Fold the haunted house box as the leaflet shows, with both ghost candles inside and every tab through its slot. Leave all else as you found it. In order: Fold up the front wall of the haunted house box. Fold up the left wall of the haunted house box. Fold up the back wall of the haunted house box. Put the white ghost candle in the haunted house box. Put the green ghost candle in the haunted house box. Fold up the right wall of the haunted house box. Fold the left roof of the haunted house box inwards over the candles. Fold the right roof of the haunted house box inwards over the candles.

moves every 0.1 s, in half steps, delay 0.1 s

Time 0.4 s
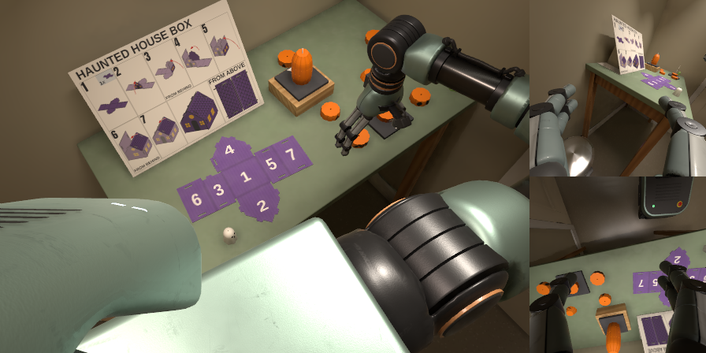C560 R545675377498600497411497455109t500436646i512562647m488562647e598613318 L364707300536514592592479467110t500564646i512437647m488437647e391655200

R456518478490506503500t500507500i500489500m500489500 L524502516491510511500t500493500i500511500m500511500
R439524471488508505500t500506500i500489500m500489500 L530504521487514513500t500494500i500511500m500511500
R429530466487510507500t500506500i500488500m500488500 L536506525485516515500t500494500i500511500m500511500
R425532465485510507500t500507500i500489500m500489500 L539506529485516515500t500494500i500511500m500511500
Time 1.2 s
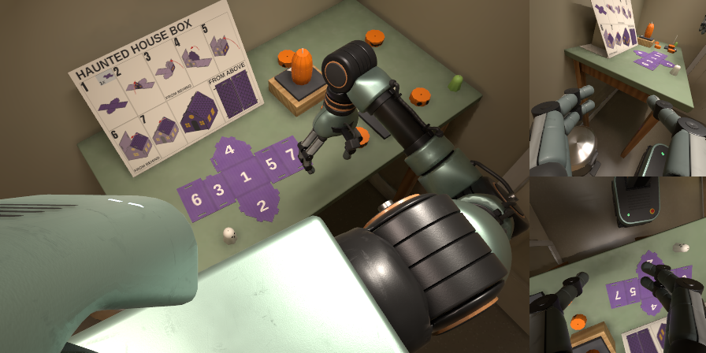C560 R525683368491598484408486464067t500452646i512537647m488537647e577644315 L375709308545532583589487456068t500548646i512463647m488463647e393656202

R502498498t500509500i500495500m500495500 Lt500491500i500505500m500505500
Rt500509500i500497500m500497500 Lt500491500i500505500m500505500
Rt500503500 Lt500489500
Rt500508498i500491498m500491498 Lt500497499i500505499m500505499
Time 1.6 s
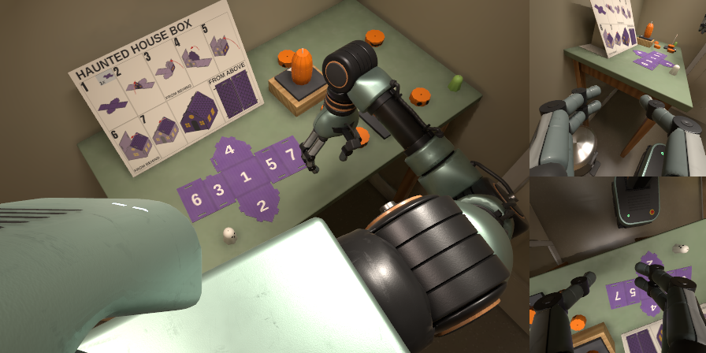C560 R525683368491598483408486464053t500462646i512532647m488532647e577644316 L375709308545532583589487456053t500539646i512469647m488469647e393656202

R502498498t500503500i500499500m500499500 Lt500486497i500513497m500513497
R504496496t500505500 Lt500498500i500501500m500501500
Rt500506500i500498500m500498500 L502496496t500487497i500507498m500507498
Rt500503500i500502500m500502500 Lt500501501i500494501m500494501
